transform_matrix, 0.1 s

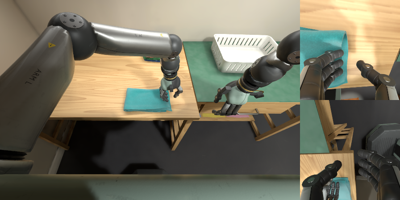R 429 -302 116, 10 14 -99, -100 1 -10, 35, tips 0 -27 145, 23 26 147, 0 26 147, -23 26 147. L 542 -113 36, 0 -15 -99, 1 -99 15, 27, tips 0 23 145, 23 -22 147, 0 -22 147, -23 -22 147. Base. Head 0 55. Camera 127 -3 596, 57 0 -82, 0 -100 0
right matrix: 0.003 -0.995 0.096 0.429 -0.990 0.010 0.140 -0.302 -0.140 -0.096 -0.985 0.116; gripper: 0.035; thumb: 0.000 -0.027 0.145; index: 0.023 0.026 0.147; middle: 0.000 0.026 0.147; ring: -0.023 0.026 0.147
left matrix: 1.000 0.006 0.001 0.542 0.006 -0.989 -0.145 -0.113 0.000 0.145 -0.989 0.036; gripper: 0.027; thumb: 0.000 0.023 0.145; index: 0.023 -0.022 0.147; middle: 0.000 -0.022 0.147; ring: -0.023 -0.022 0.147
base: 0.000 0.000 0.000
head: 0.001 0.960

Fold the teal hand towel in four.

right matrix: 0.008 -0.995 0.095 0.429 -0.990 0.006 0.141 -0.296 -0.141 -0.095 -0.985 0.116; gripper: 0.037; thumb: 0.000 -0.029 0.145; index: 0.023 0.027 0.147; ring: -0.023 0.027 0.147
left matrix: 0.997 0.078 0.011 0.543 0.078 -0.985 -0.154 -0.108 -0.001 0.154 -0.988 0.059; gripper: 0.030; thumb: 0.000 0.025 0.145; index: 0.023 -0.023 0.147; middle: 0.000 -0.023 0.147; ring: -0.023 -0.024 0.147
head: 0.001 0.958
